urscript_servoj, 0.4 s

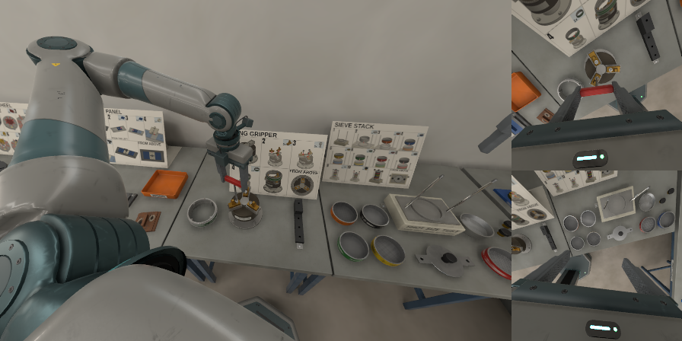R joints 129 45 -108 94 -62 98 -133, 583 -295 474, 0 0 -100, 0 -100 0, 128. L joints 118 60 -120 138 94 -76 74, 415 291 229, 1 0 -100, -1 -100 0, 74. Torso joints 776. Base. Camera 125 40 682, 60 34 -72, 49 -87 0
servoj([2.2525, 0.7780, -1.8858, 1.6381, -1.0886, 1.7156, -2.3226]) # right
rq_move(0) # right
servoj([2.0544, 1.0465, -2.1015, 2.4150, 1.6431, -1.3261, 1.2861]) # left
rq_move(108) # left
set_torso([0.776])
set_base([0.000, 0.000, 0.0000])

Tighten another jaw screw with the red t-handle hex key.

servoj([2.0807, 1.0396, -2.1326, 2.4167, 1.6474, -1.3082, 2.3274]) # left
rq_move(128) # left
set_base([0.000, 0.000, 0.0001])
